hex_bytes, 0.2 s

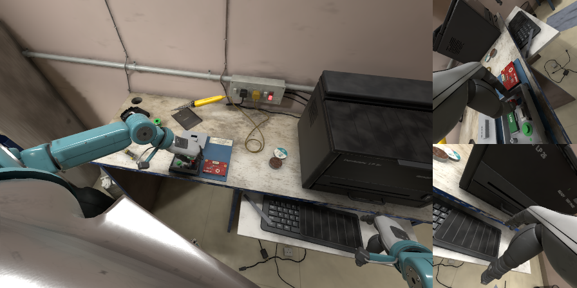R 381 558 105, 0 100 0, 52 0 85, 96, tips 15 -12 123, 21 106 124, 4 106 125. L -84 580 360, 4 98 17, -100 5 -2, 3, tips 15 -34 124, 16 -60 126, 6 -44 74. Base. Head 31 53. Camera 626, 0 80 60, 100 0 0

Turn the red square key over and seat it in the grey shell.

8008008008008008000008008008008008008008008008007E37E88078418926FAF65800800800800800800800800800800800800800800
